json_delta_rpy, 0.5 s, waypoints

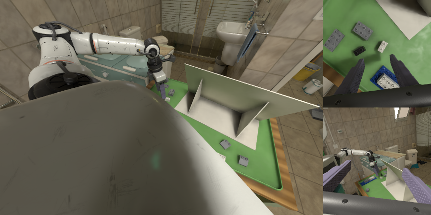R 435 -206 448, -3 100 -7, 94 1 -34, 128. L 355 475 64, 16 -2 -99, -16 -99 0, 64. Base. Head 59 50. Camera 110 66 500, 33 55 -77, 86 -52 0

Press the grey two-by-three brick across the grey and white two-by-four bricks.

{"right": {"position": {"x": 0.1, "y": 0.0, "z": -0.1}, "rotation": {"roll": 0.0, "pitch": -0.1, "yaw": 0.1}}, "left": {"position": {"x": 64.1, "y": 9.3, "z": 1.0}, "rotation": {"roll": -1.3, "pitch": -7.4, "yaw": -31.8}}}
